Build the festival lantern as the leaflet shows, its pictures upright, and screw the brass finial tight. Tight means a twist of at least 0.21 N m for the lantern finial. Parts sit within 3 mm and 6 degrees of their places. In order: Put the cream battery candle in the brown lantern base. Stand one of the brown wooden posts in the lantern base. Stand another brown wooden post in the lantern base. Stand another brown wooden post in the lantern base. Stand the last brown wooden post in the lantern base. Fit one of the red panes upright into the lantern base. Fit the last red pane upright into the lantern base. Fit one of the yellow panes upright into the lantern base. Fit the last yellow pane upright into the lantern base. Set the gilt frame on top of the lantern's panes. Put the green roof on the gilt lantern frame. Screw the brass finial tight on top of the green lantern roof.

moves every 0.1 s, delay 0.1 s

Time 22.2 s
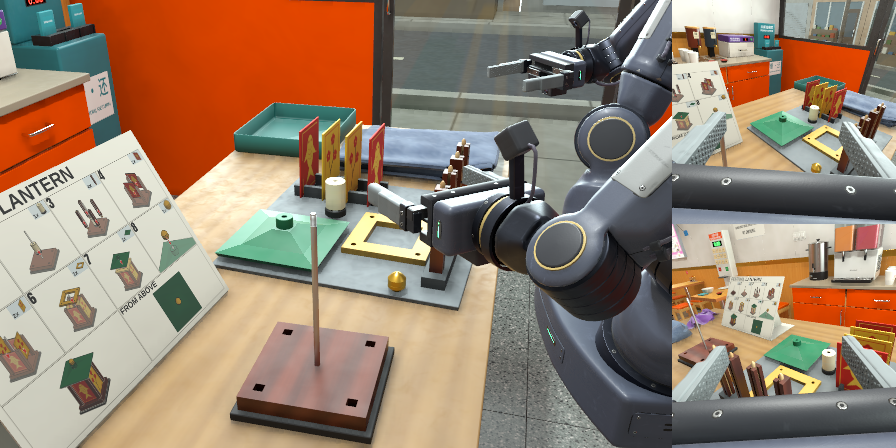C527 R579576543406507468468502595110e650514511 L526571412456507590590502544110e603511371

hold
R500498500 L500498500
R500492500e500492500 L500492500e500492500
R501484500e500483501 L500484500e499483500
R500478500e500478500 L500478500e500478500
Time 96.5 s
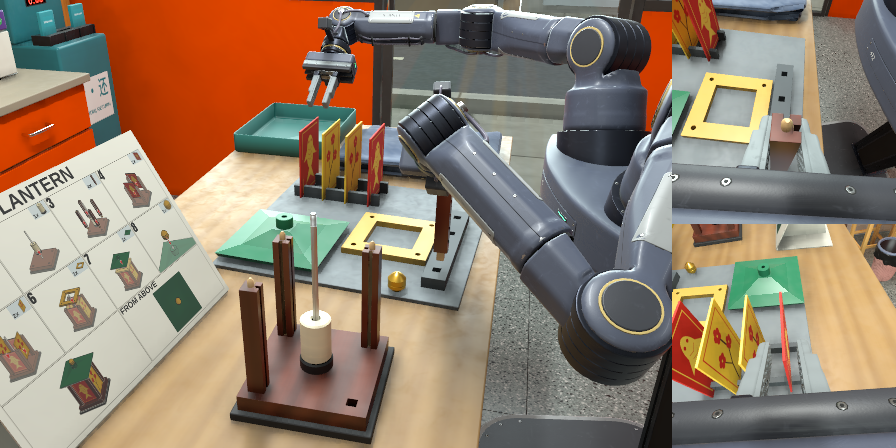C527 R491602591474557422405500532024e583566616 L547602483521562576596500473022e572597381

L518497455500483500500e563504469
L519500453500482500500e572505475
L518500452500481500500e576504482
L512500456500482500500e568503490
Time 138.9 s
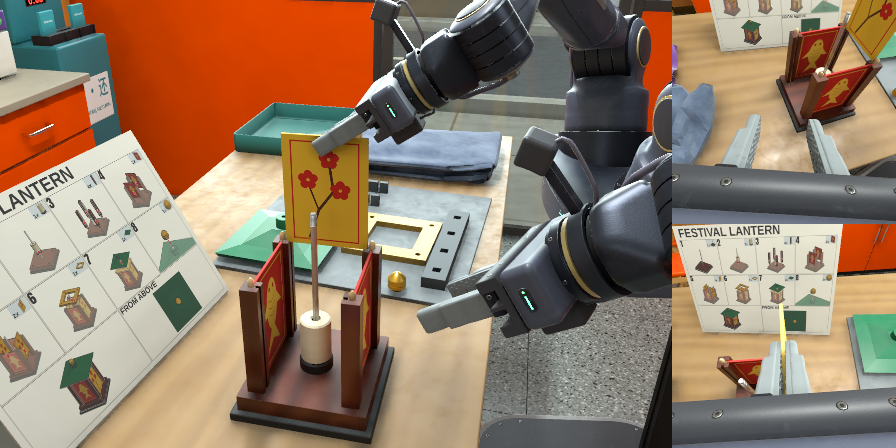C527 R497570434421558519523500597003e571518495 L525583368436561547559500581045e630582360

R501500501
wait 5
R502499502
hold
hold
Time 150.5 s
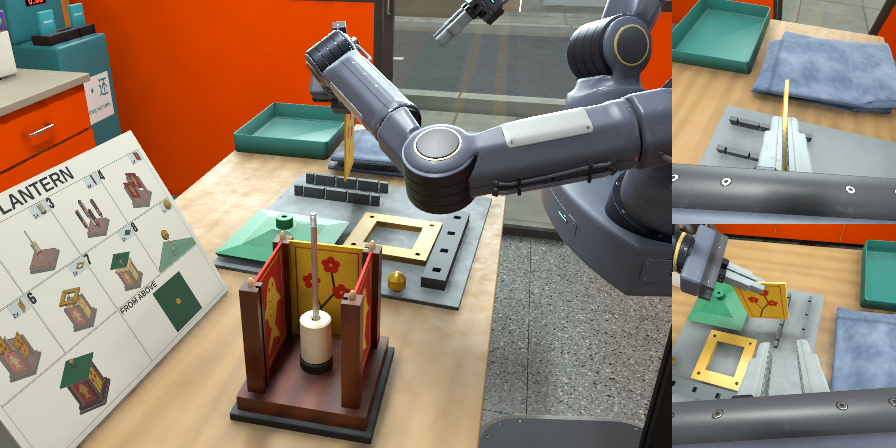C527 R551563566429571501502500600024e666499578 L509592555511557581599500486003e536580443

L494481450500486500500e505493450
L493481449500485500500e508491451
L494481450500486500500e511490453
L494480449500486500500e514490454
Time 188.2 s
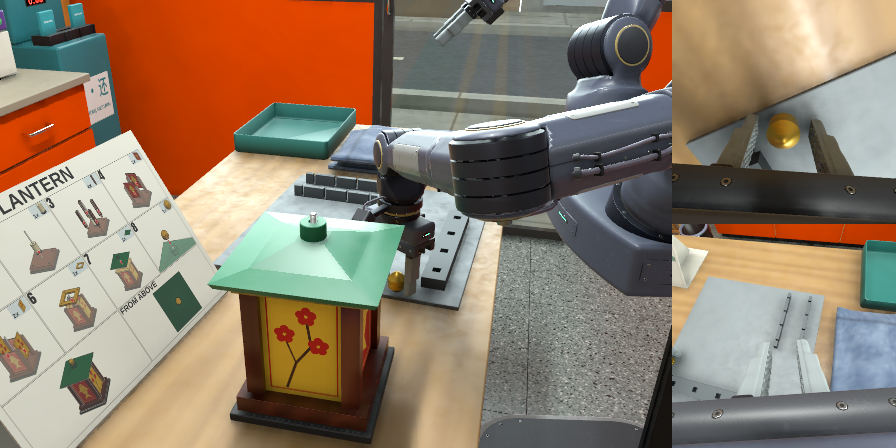C527 R551563566429571501502500600024e666499578 L527645475500600500434500575042e544564402

hold
hold
hold
L501491499
L501481499
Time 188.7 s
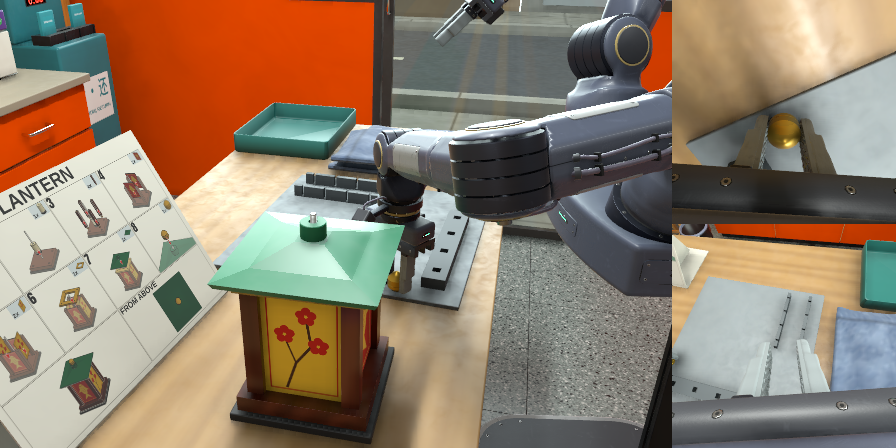C527 R551563566429571501502500600024e666499578 L527645475500600500434500575029e544564402

L500468499
L499457498500499500500e504476496
L496454491500495500500e508476490
L492456483500490500500e511475488
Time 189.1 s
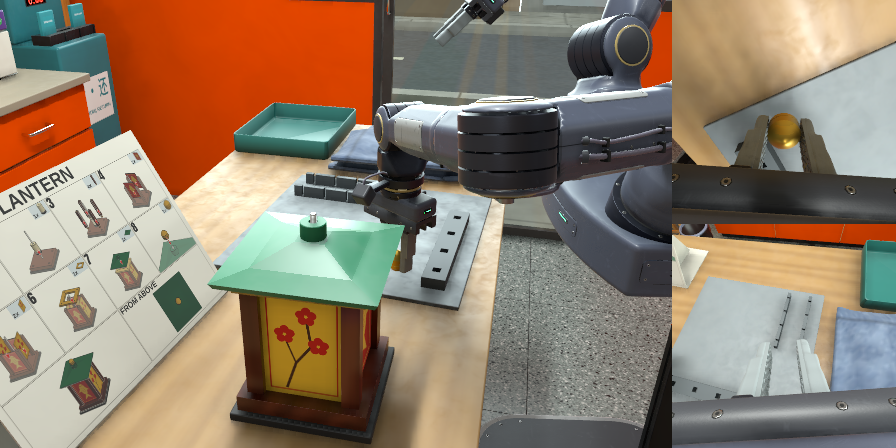C527 R551563566429571501502500600024e666499579 L526632475500600500433499574029e546556401

L488458476500486500500e514476485
L486460472500484499500
L485461471500484499500
L484460470499483500500
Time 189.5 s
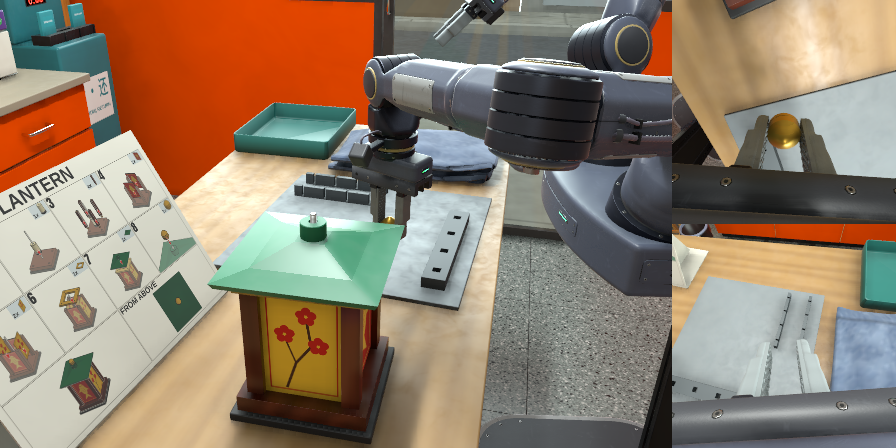C527 R551563566429571501502500600024e666499578 L522614466500600501420500561029e552546394

L485461471499483500500e516480489
L484461471500483500500e516482490
L485466471500484500500e514484492
L485469470500483500500e513485494
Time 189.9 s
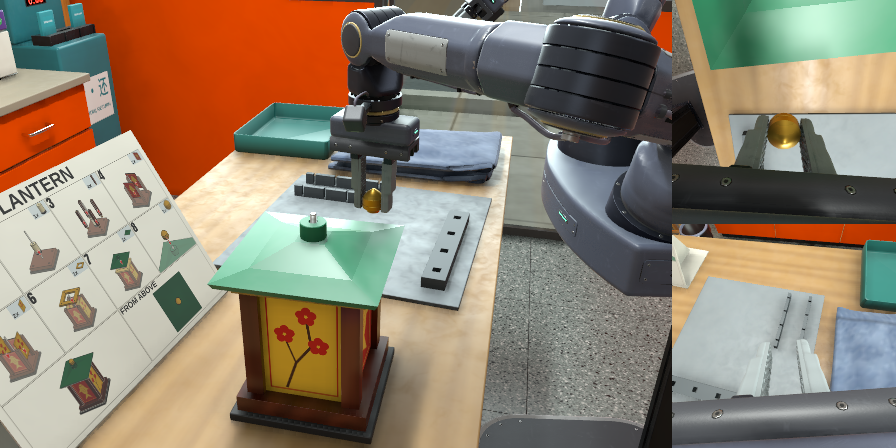C527 R551563566429571501502500600024e666499578 L514597453500600500408500538029e559536389

L485475471500483500500e511488495
L484479470500482500500e509491496
L484483470500482500500e507493497
L485485470499483500500e506494498
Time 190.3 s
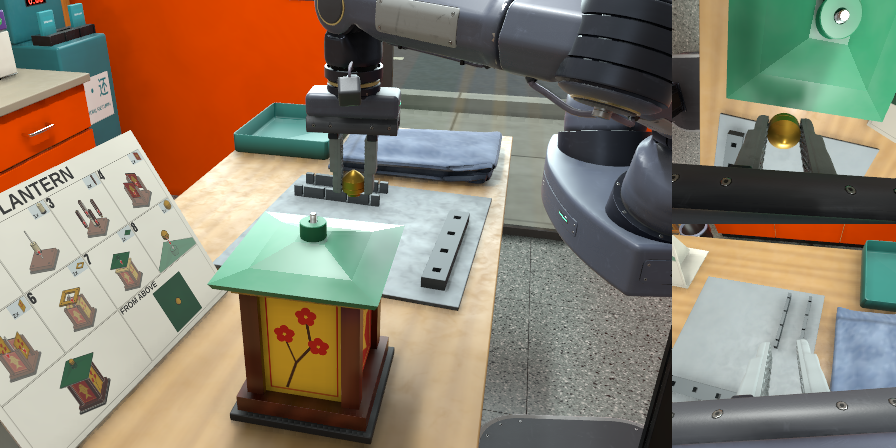C527 R551563566429571501502500600024e666499578 L507586440500600501401500513029e564531386

L485485470499483500500e504495499
L485485470500483501500
L485487471500483501500
L486491474500484500500
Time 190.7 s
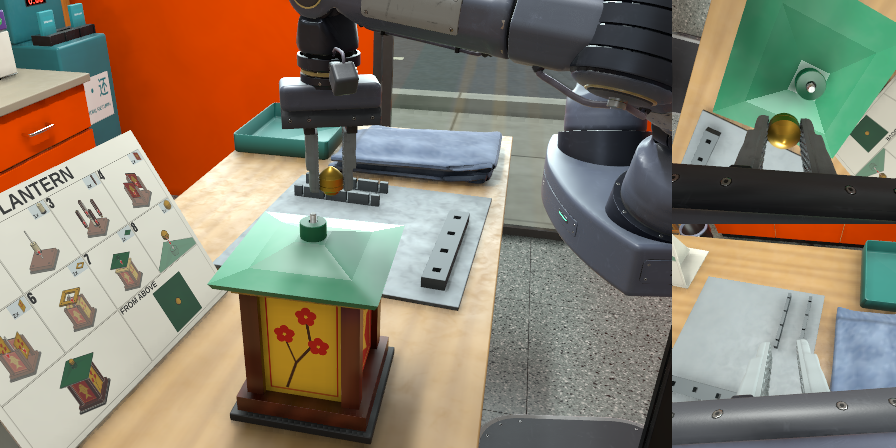C527 R551563566429571501502500600024e666499578 L500580427500600501401500487029e566529386

L491501484499490500500
L497511493499496500500
L501510498
hold
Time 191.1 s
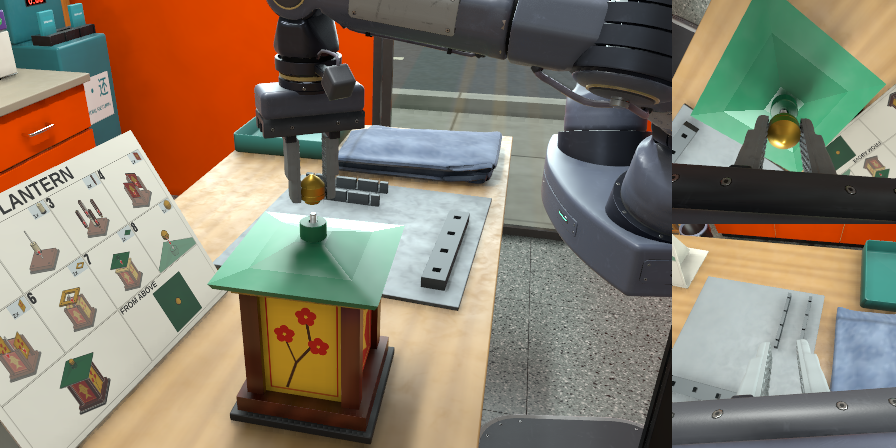C527 R551563566429571501502500600024e666499578 L496580419500600500404500471029e566529386

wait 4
L501499501
hold
hold
hold
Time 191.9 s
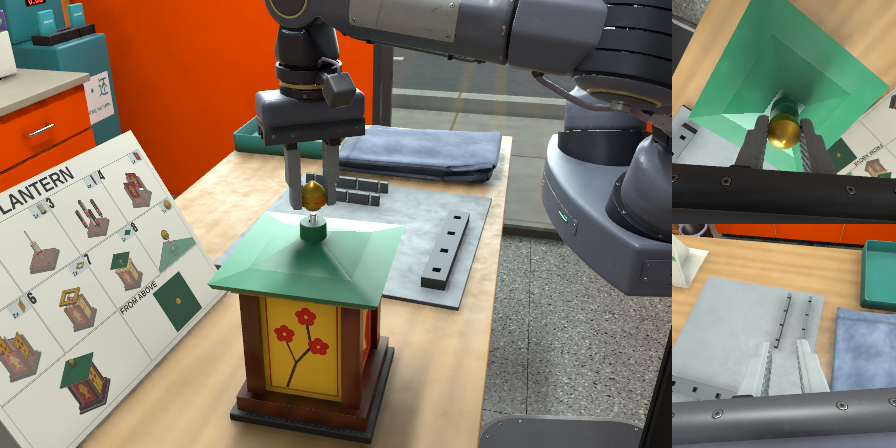C527 R551563566429571501502500600024e666499578 L496581419500600500404500471029e566529385

L501502500
L501505500500500501500
L501506500
L501505500
L501503500
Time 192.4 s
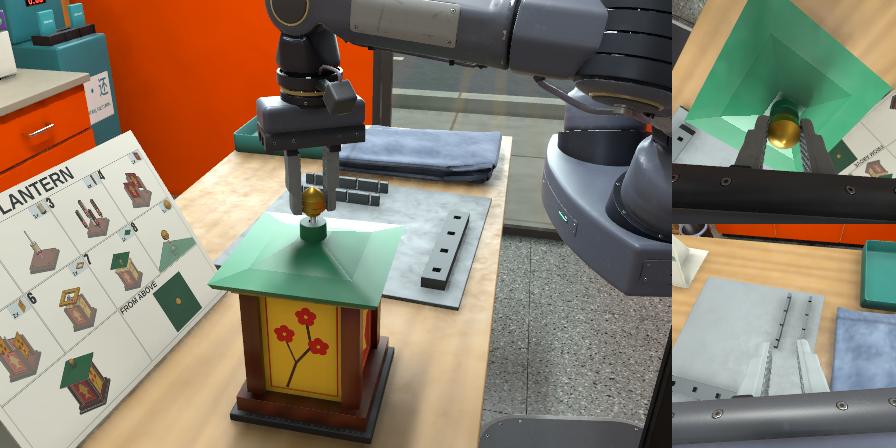C527 R551563566429571501502500600024e666499578 L496583419500600500404500471029e566530385

L501501500
L501501500
hold
hold
L501500500500510500500
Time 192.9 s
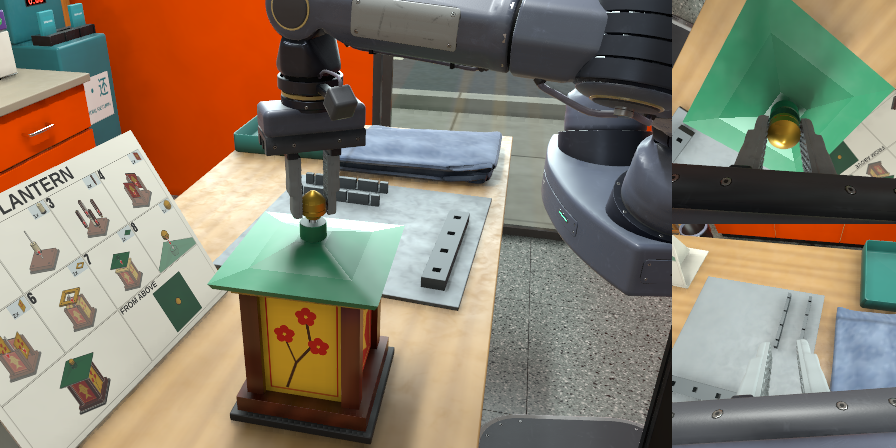C527 R551563566429571501502500600024e666499578 L496584419500600500404500471029e566530385

L501500500500521500500e498507498
L501500500500535500500
L501499500500548500500
L501499500500554500500
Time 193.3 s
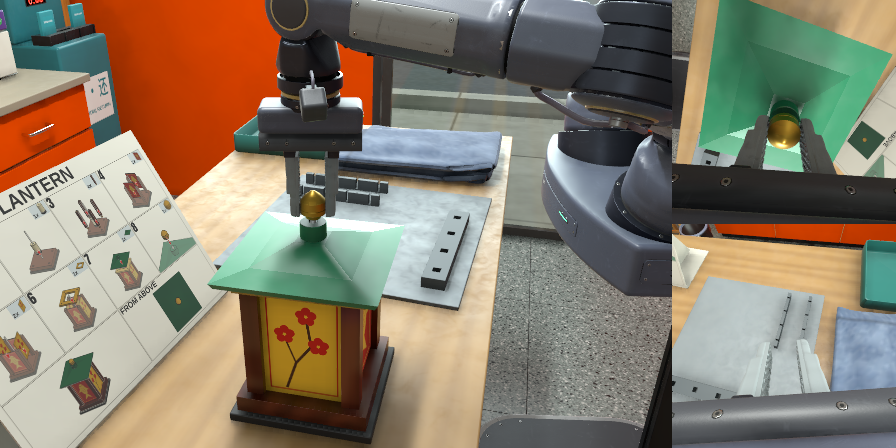C527 R551563566429571501502500600024e666499578 L496584419500600500401500510029e566532384

L501499500500555500500e498510497
L501499500499555501500
L501499500499554501500
L501499500500554500500e497509499
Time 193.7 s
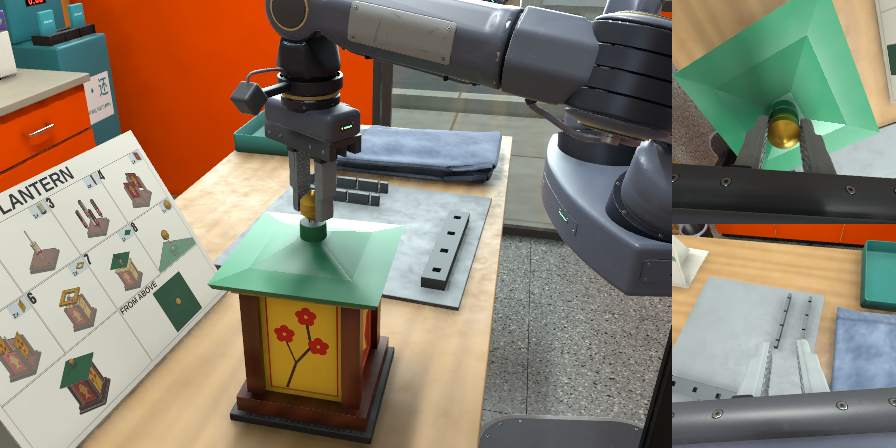C527 R551563566429571501502500600024e666499578 L496584419499600500440500580029e565536383

L501499500500555500500
L501499500499554500500
L501499500499554500500
L501499500500555501500e497508499
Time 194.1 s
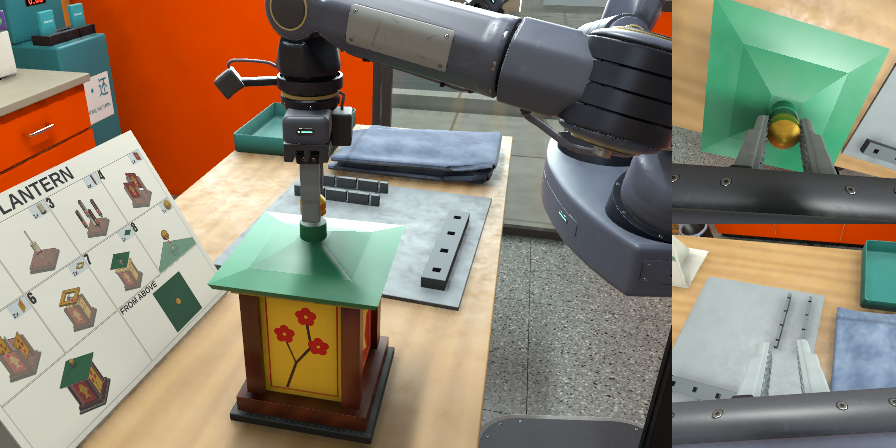C527 R551563566429571501502500600024e666499578 L496584419500600500516500599029e564539383

L501499500500555501500e501500499
L501499499499554501500
L501499499499554500500
L501499499499555500500
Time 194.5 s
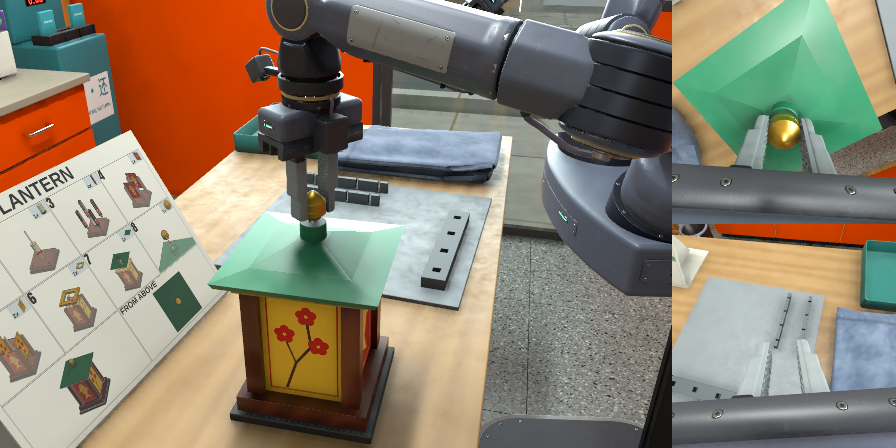C527 R551563566429571501502500600024e666499578 L496584419499600500583500556029e564539382

L501499499499555501500
L501499499499555501500e501495501
L501499499499555501500
L501499499499555501500
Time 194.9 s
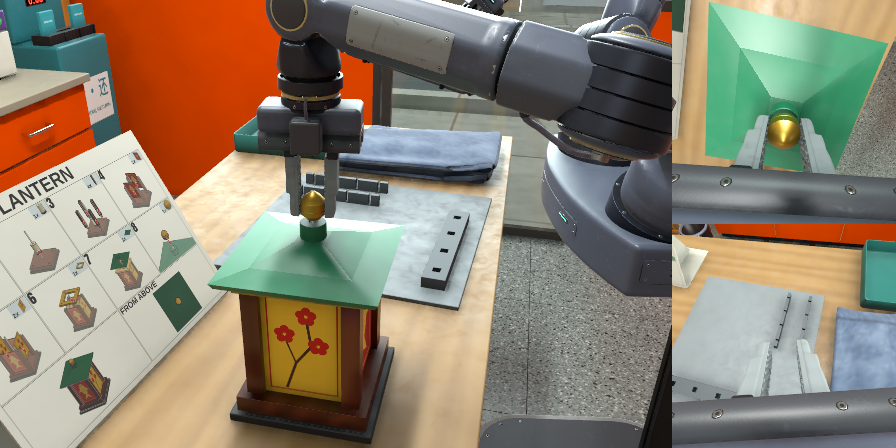C527 R551563566429571501502500600024e666499578 L496584419499600500597501477029e564540382

L501499499500555500500
L501499500500556500500e500500500
L501499500500555501500e500495501
L501499500499554501500
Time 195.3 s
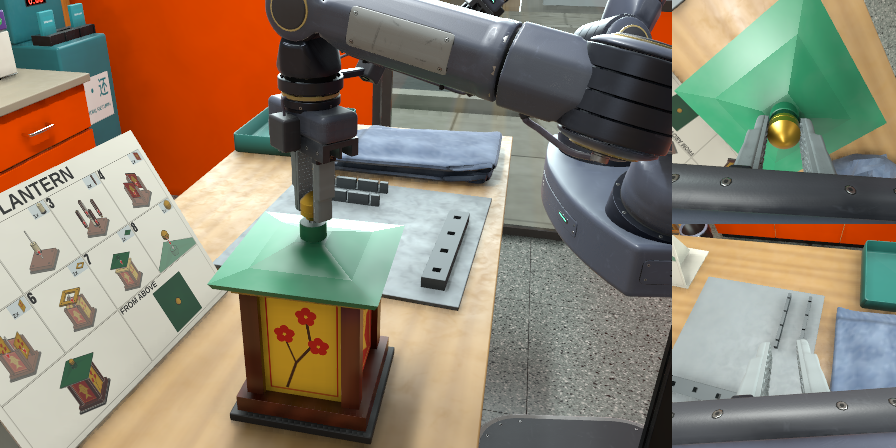C527 R551563566429571501502500600024e666499579 L496584419500600500550501413029e564540382

L501499499499551500515
L501499499500531500513
L501499500500511500500
L501499500500502500500
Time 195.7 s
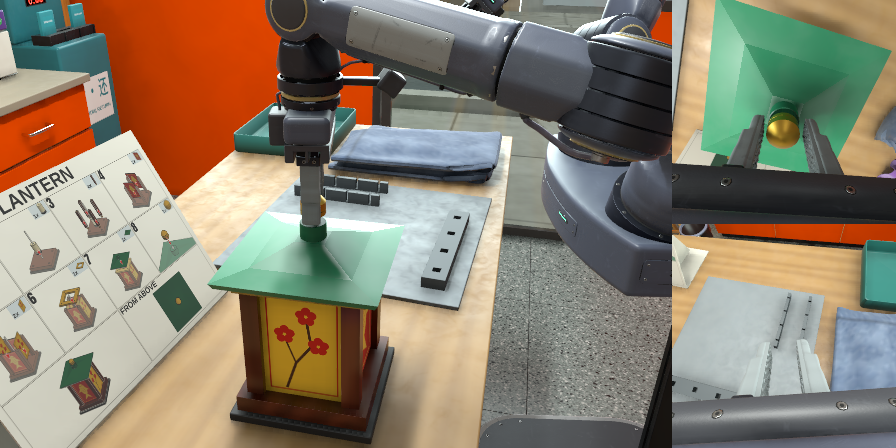C527 R551563566429571501502500600024e666499578 L496584419500600501493501400044e564540382

hold
hold
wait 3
L501499501500477500500
L501499501500454500500e501496501
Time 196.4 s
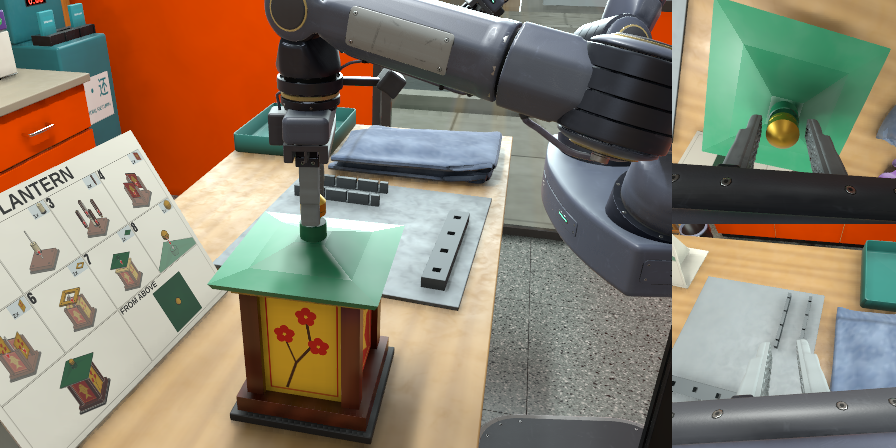C527 R551563566429571501502500600024e666499578 L496584419500600500493500400042e564540382

L501499500500445500500
L501499500500445500500
L501499500500444500500
L501499501500444500500e502494501
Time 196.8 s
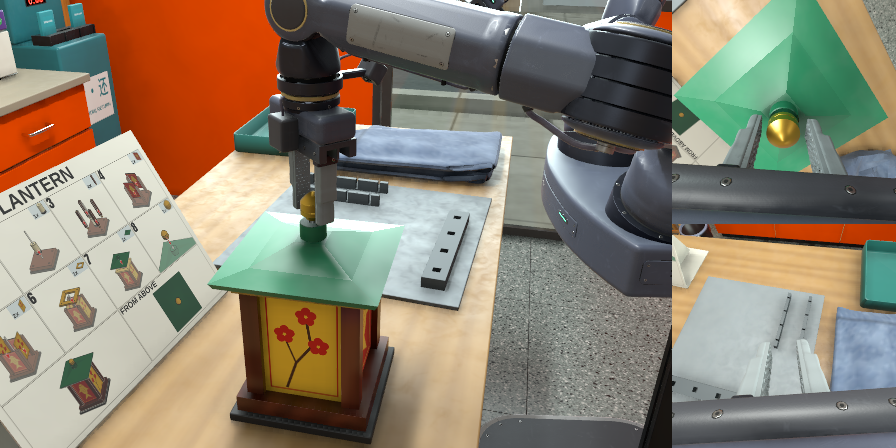C527 R551563566429571501502500600024e666499578 L496584419500600500562500421042e564537383

L501499500500445501500
L501499500501444501500
L501499500501444500500
L501499500500445500500e501494502
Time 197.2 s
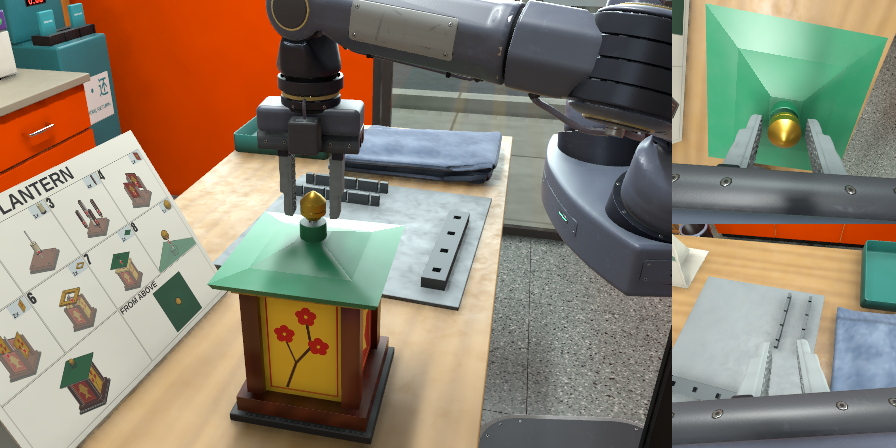C527 R551563566429571501502500600024e666499578 L496584419499600500600501494042e566534384

L501499500500445500500
L501499500500445500500
L501499500500445500500
L501499501501444501500
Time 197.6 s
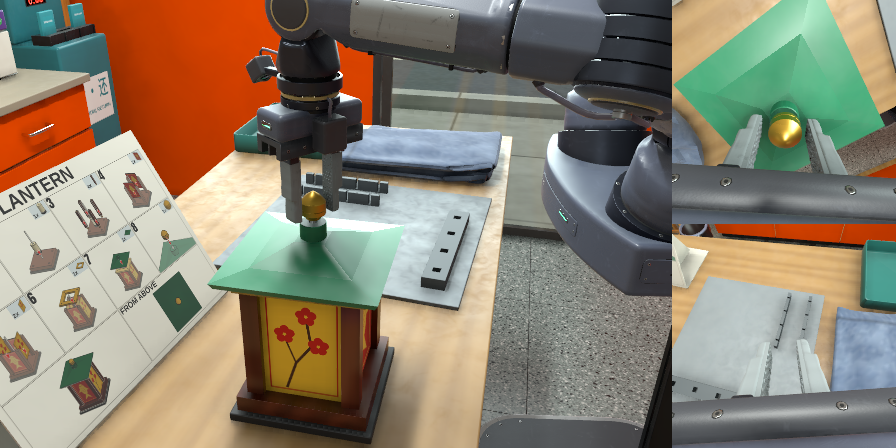C527 R551563566429571501502500600024e666499578 L496584419500600500572500569042e566530385

L502499501501445501500e503493502
L501499500500444500500
L501499500500444500500
L501499500500445500500
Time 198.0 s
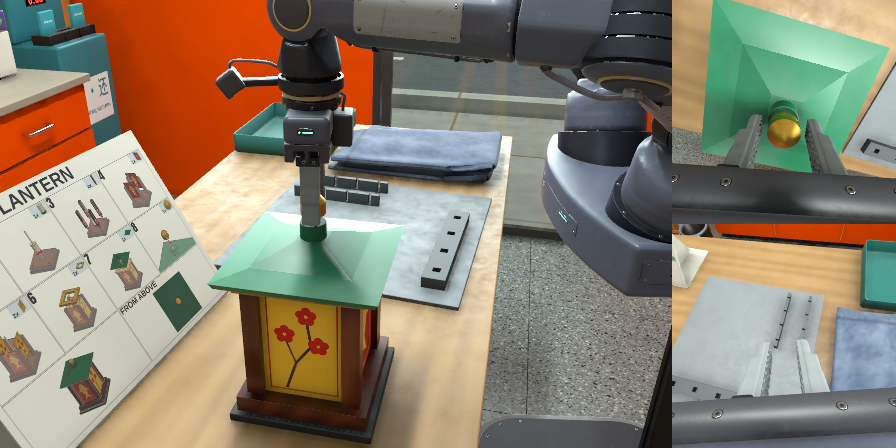C527 R551563566429571501502500600024e666499578 L496584419499600500497500600042e567526386

L502499500500444500500
L501499500501445500500e501493504
L501499500501446500500
L501499500500446500500
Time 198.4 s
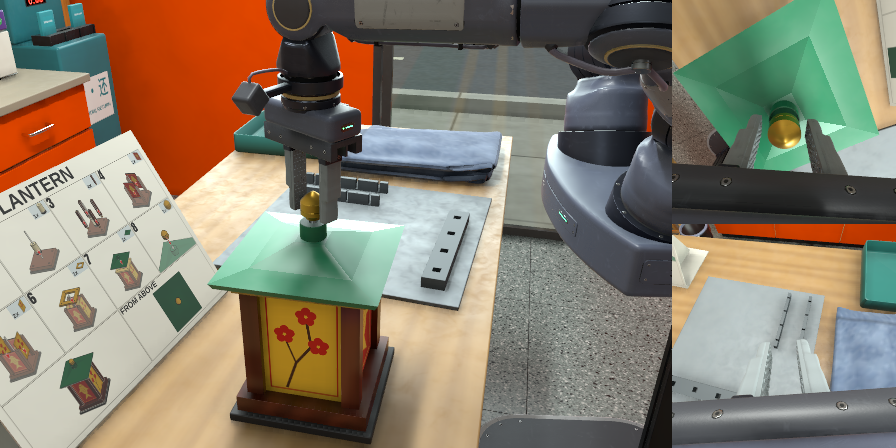C527 R551563566429571501502500600024e666499578 L496584419500600500424500564042e568522389

L501499501500444500500
L501499500500445500500
L501499500500445500500e501493505
L501499500500449500500
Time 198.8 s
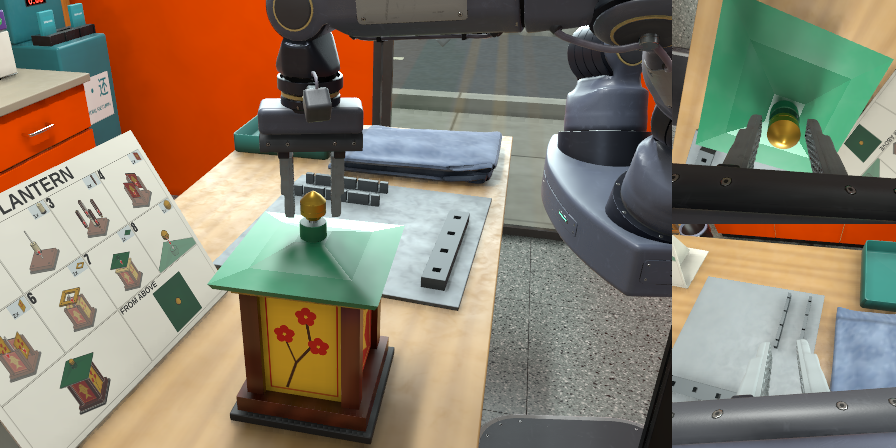C527 R551563566429571501502500600024e666499578 L496584419500600500401500487042e569517392

L501499500500468500500
hold
hold
L502500500500500500476
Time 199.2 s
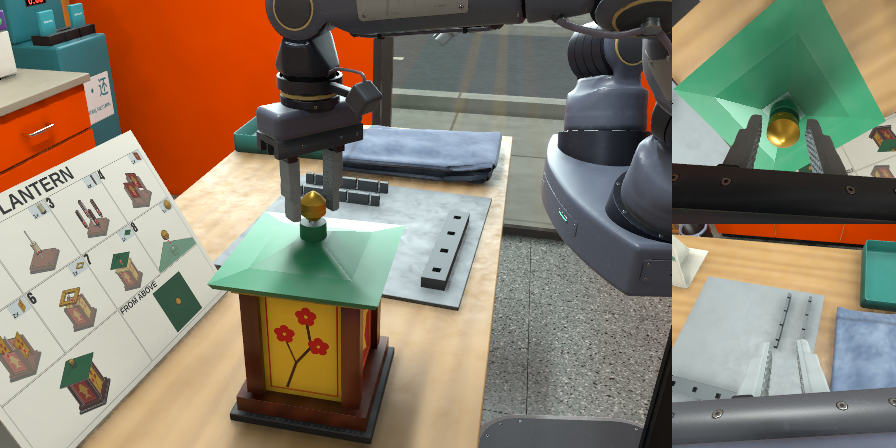C527 R551563566429571501502500600024e666499578 L496584419500600500419500442042e569516393

hold
L501499500
hold
hold
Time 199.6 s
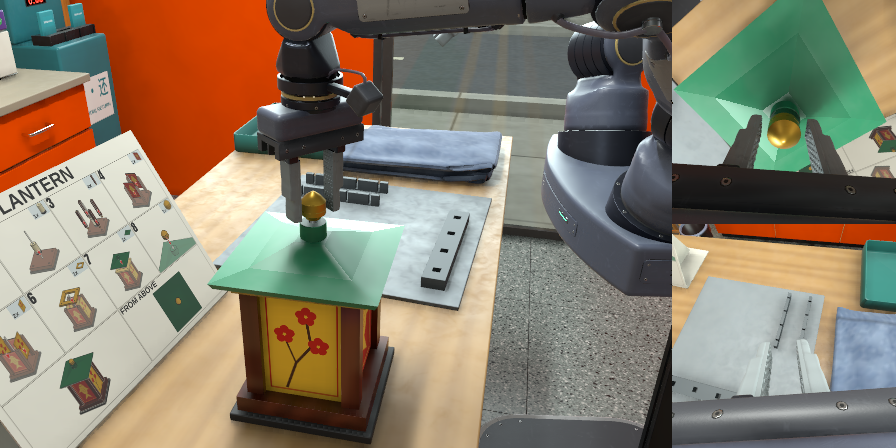C527 R551563566429571501502500600024e666499578 L496584419500600500419500442040e569516393

hold
L501499500500504500500
L501499500500523500500
L501499500500543500500
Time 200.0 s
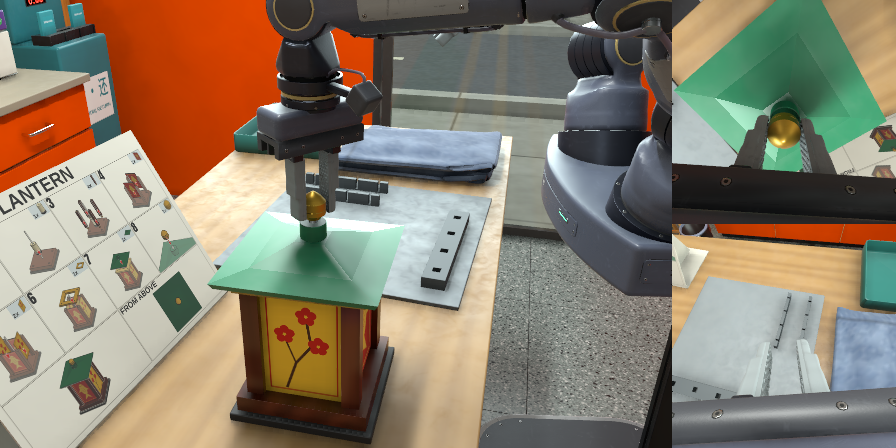C527 R551563566429571501502500600024e666499578 L496584419500600500417500444029e569516393

L501499500500553500500
L501499500500556500500e498511492
L501499500500555500500
L501499500500555500500
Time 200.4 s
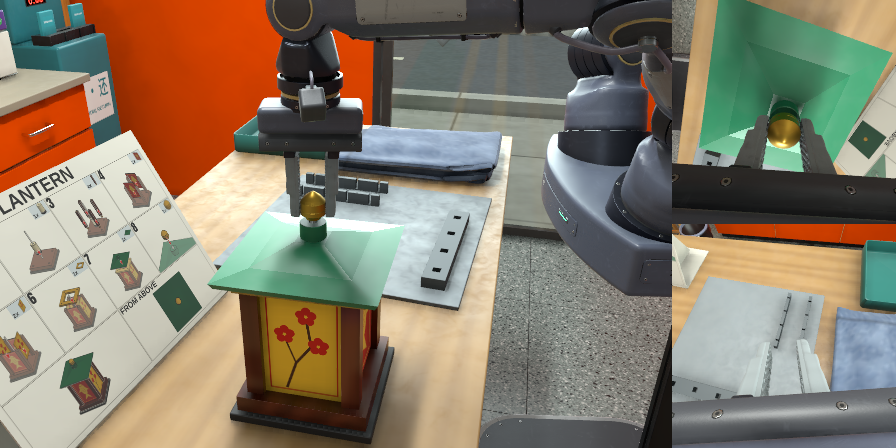C527 R551563566429571501502500600024e666499578 L496584419500600500401500513029e569519390

L501499500500556500500
L501499500500556500500
L501499500499555501500e498512494
L501499500499556501500
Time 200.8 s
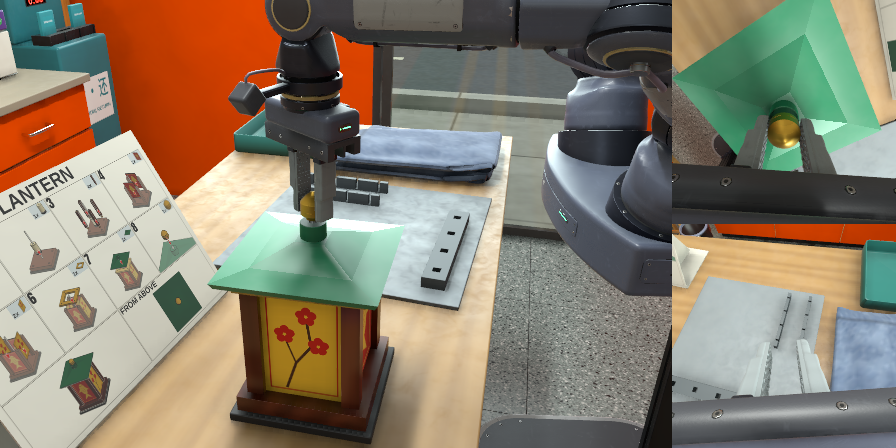C527 R551563566429571501502500600024e666499578 L496584419500600500442500582029e568523388

L501499500500556500500
L501499500500555500500
L501499500499555500500
L501499500500555500500
